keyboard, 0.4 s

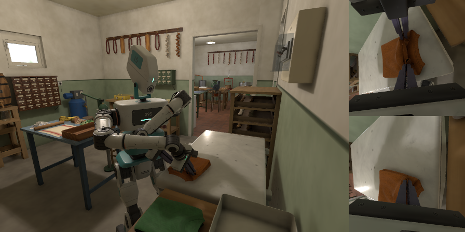R 90 501 800, 39 81 44, -50 58 -64, 5. L -7 497 879, 65 74 17, -50 59 -64, 4. Base. Camera 1388, 0 24 97, 100 1 0

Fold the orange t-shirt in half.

R> a1 f2 s1 z11 L> a1 f2 s1 z13
